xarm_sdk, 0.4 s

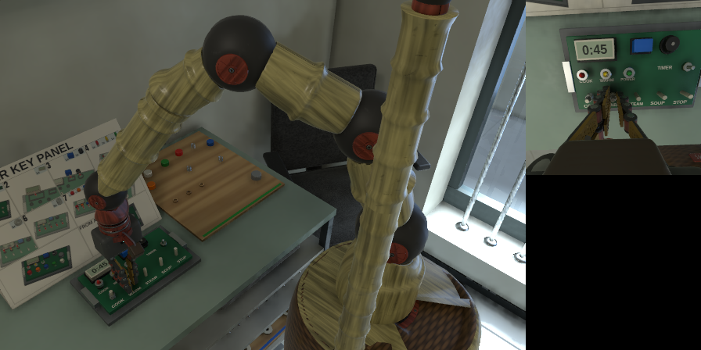R 491 305 47, -1 0 -100, 0 -100 0, 11. Base. Camera -213 612 946, 53 -57 -63, -72 -70 2
arm.set_servo_cartesian([490.6, 305.1, 47.0, 179.9, 0.3, -0.1])
arm.set_gripper_position(73)
base.move(0.0, 0.0, 0.0)

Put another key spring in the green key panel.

arm.set_servo_cartesian([490.3, 305.0, 46.3, 179.9, 0.4, -0.1])
arm.set_gripper_position(170)
base.move(0.1, -0.1, 0.0)
